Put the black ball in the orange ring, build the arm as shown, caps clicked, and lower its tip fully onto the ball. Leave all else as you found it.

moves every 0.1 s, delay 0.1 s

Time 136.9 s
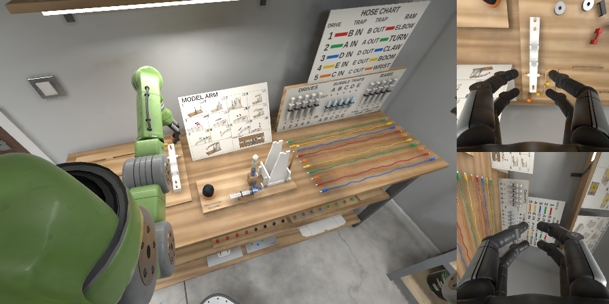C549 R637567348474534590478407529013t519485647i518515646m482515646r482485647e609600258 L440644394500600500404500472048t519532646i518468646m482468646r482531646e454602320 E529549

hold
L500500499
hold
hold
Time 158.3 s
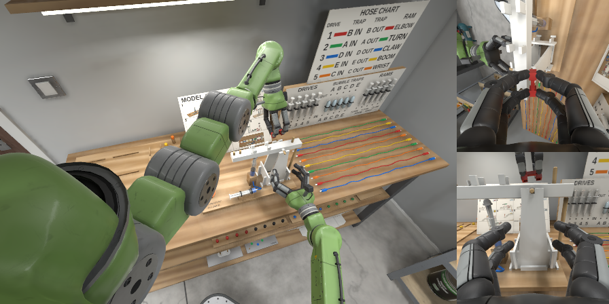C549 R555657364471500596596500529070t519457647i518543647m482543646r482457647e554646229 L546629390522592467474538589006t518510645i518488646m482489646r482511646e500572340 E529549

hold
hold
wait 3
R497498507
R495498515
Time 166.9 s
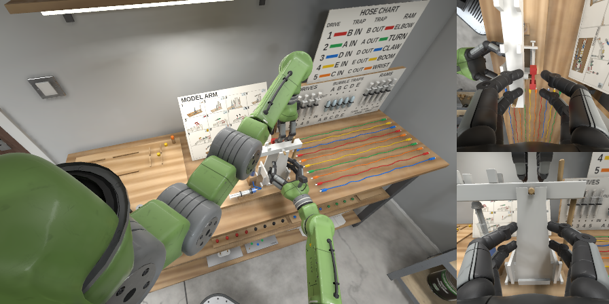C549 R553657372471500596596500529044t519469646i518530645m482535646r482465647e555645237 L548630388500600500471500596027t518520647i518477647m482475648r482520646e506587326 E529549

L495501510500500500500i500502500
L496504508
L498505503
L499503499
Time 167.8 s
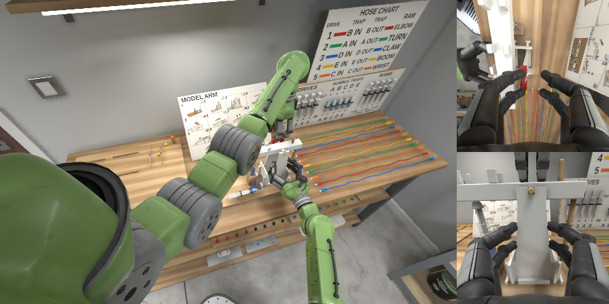C549 R553657372471500596596500529044t519469646i518530645m482534646r482465647e555645237 L547632392500600500471500596024t518520647i518480647m482479647r482520647e506586328 E529549

hold
L499499498
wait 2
L499500498
L499502498
L499504498
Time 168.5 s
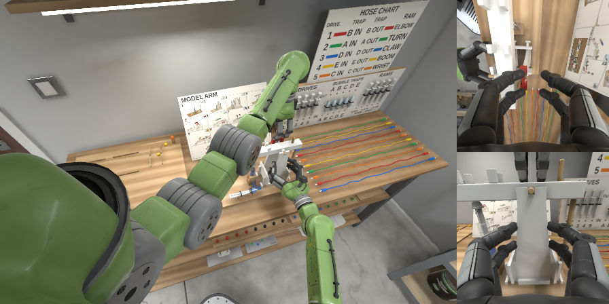C549 R553657372471500596596500529044t519469646i518530645m482535646r482465647e555645237 L547632392500600500471500596024t518520647i518480647m482479647r482520647e506587328 E529549

L498505498
L498507498
hold
hold
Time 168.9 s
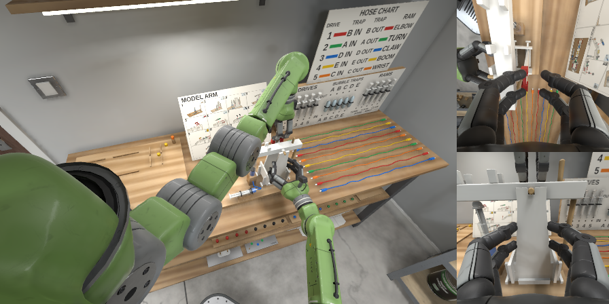C549 R553657372471500596596500529044t519469646i518530645m482535646r482465647e555645237 L547632392500600500471500596022t518520647i518482646m482481646r482520647e506587329 E529549

Li500497501
Lm500497501
Li500496502m500497502
Li500495502m500496502
hold
L499509499i500495502m500496502
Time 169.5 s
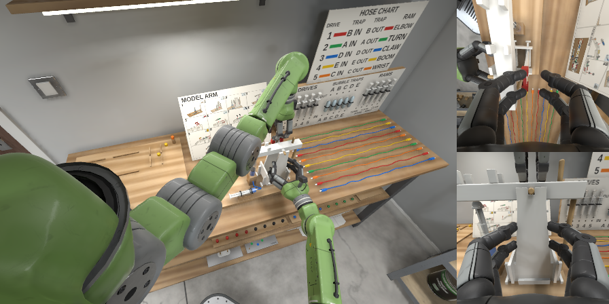C549 R553657372471500596596500529044t519469646i518530645m482535646r482465647e555645237 L547632392501600500471500596022t518520647i518482646m482481646r482520647e506587329 E529549

L499511498m500496502
L499513498i500494503m500495502
hold
Lm500495503
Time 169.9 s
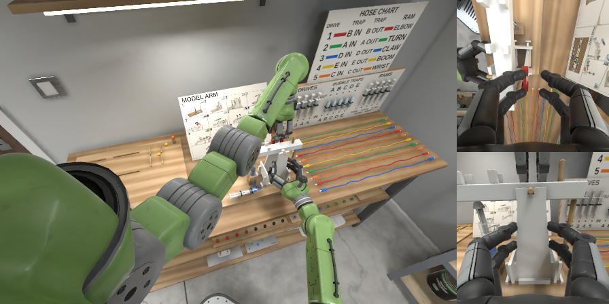C549 R553657373471500596596499529044t519469646i518530645m482535646r482465647e556645238 L547633393501600500471500596022t518520647i518482645m482481646r482520647e506587330 E529549

Li500493503m500494503
hold
Li500493504
hold
Rt500508499i500489498m500484497r500517497 L499511498i500492504m500493503
Rt500502500i500497500m500495500r500505500 L499507498
Rt500499500i500501500m500501500r500499500 L499502499
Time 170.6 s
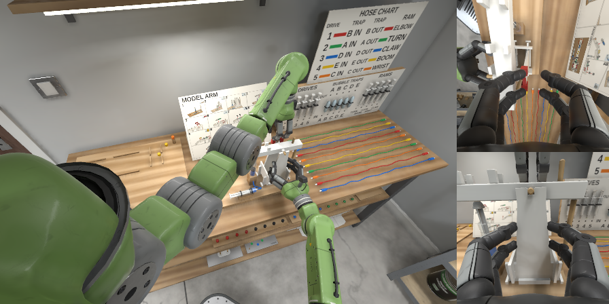C549 R553657373471500596596499529045t519469646i518530645m482535646r482465647e556645238 L547632393501600500471500596024t518520647i518481646m482480647r482520647e506587330 E529549

Rt500499500i500501500m500501500r500499500 L499498499
Rt500498500i500501500m500502500r500498500e500499500 L499494499m500498501e501501500
Rt500498500i500502500m500502500r500498500 L499492498i500499500m500502499
Rt500493500i500508500m500506500r500494500 L499493497i500504498m500505498
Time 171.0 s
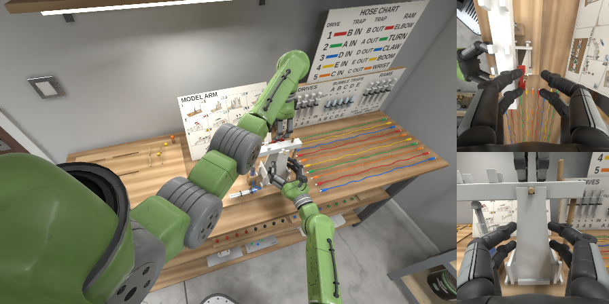C549 R553657372471500596596500529049t519467646i518532646m482537646r482462647e555644237 L547631392500600499471501596030t518520647i518474649m482475649r482520647e506586328 E529549

Rt500491500i500510500m500507500r500493500 L499497497i500506497
Rm500504500r500496500 L499498498
Rr500499500
Ri500502501
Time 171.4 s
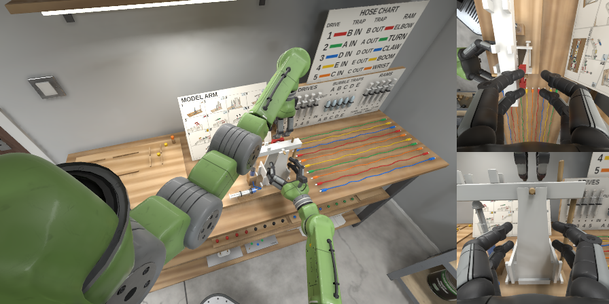C549 R553657372471500596596500529066t519459646i518540646m482543647r482456647e555645237 L547630392500600500471500596025t518520647i518479647m482479647r482520647e506586329 E529549

hold
hold
hold
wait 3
R502499488 L495482499500498500500t500501500i500499500r500501500
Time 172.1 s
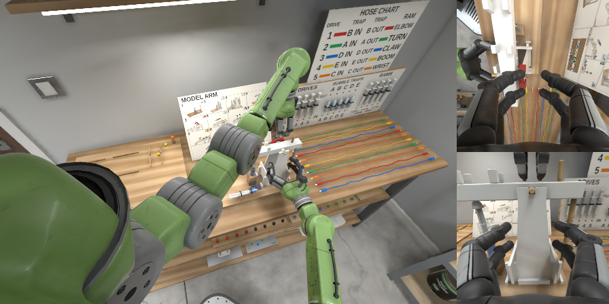C549 R553657372471500596596500529069t519458646i518543647m482543647r482456647e555645237 L547630392500600500471500596024t518520647i518480647m482479647r482520647e506586329 E529549

R505499479 L486469499500493500500
R506499478e499501490 L467480498501482501500e482487496
R504498483e499502488 L448503498501472501500r500501500
R502499489e499503492 L440513499501468501500
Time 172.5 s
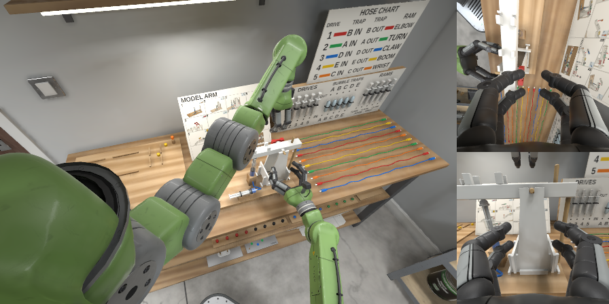C549 R554657365471500596596500529069t519458646i518543647m482543647r482456647e554646231 L539622392499600501458499591026t518521647i518479647m482479647r482520647e501582327 E529549

R500500493 L438516499500467501500
L438515498500467501500
R501500499 L439516495501467501500
L440515493501467501500
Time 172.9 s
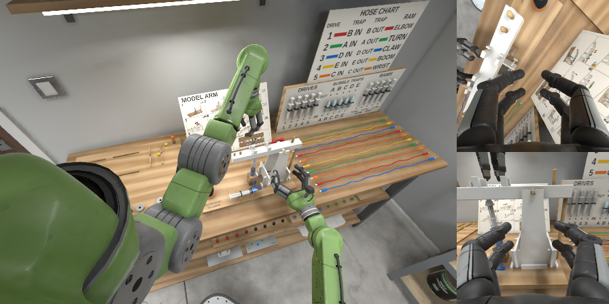C549 R556657362471500596596500529069t519458646i518543647m482543647r482456647e554646228 L514628392499600502421498561026t518521647i518479647m482479647r482521647e488588321 E529549

L440514491501467501500
L439515489501467500500
L440515487501468500500
Re500499501 L441515485500468500500e477515484
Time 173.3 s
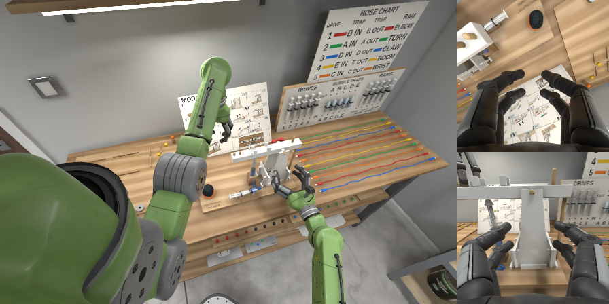C549 R556657362471500596596500529069t519458646i518543647m482543647r482456647e554646228 L488634388498600503401497516026t518521647i518479647m482479647r482521647e474594313 E529549

L442516483500468500500
L442516481501469500500
Re500499501 L443515480501469500500e481518483
R500499498 L445516477500469500500e483519485
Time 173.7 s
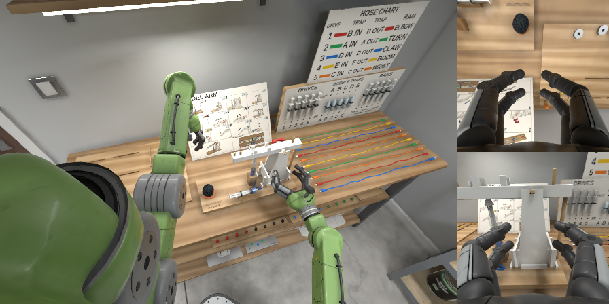C549 R556657363471500596596500529069t519458646i518543647m482543647r482456647e555646228 L462641381497600504405499468026t518521647i518479647m482479647r482521647e465600305 E529549

Re500500500 L446517475500470500500e484515483
Re500499501 L447516475501470500500e485513483
Re500498501 L447516473501469499500e486515485
L448518471500469499500e486513486
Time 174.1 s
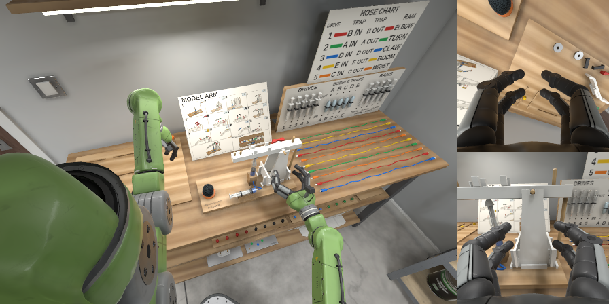C549 R556657363471500596596500529069t519458646i518543647m482543647r482456647e555646228 L438649372497600503430500429026t518521647i518479647m482479647r482521647e457607297 E529549

Re500499501 L449519470500469500500e488511487
L450519469500469500500
L451519468500469499500
L451520467500468499500
